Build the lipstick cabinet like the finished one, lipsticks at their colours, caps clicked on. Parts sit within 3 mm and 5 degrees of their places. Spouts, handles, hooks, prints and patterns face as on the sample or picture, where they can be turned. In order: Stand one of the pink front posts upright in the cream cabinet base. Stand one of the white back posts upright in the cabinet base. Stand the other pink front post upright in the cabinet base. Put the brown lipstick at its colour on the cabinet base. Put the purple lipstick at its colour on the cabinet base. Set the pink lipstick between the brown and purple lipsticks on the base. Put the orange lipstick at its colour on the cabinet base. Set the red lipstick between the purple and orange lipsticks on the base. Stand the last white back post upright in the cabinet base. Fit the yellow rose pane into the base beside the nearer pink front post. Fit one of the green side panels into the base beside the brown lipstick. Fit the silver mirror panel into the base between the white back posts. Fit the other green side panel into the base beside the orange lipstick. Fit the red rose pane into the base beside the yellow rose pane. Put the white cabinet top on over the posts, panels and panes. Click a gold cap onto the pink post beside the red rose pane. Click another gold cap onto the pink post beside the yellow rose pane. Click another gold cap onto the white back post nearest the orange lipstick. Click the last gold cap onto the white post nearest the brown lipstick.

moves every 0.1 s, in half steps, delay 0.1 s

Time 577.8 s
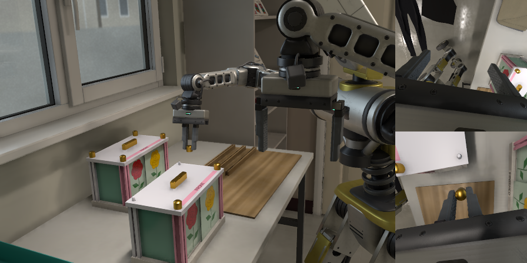C516 R485600551491597476406501535020e543548613 L538554405500600500414501551110e598528377

R454482404e426466431
R455484401501502502500e433470427
R457484401499504503500
R457484401
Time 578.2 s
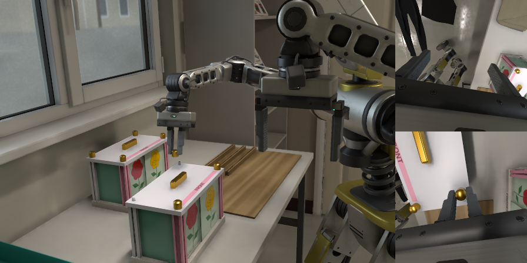C516 R475596530490597476407500537020e528541597 L538554405500600500414501551110e598528377

R457484401500502500500
R457484401500502500500
R457484401
R458484403498502501500
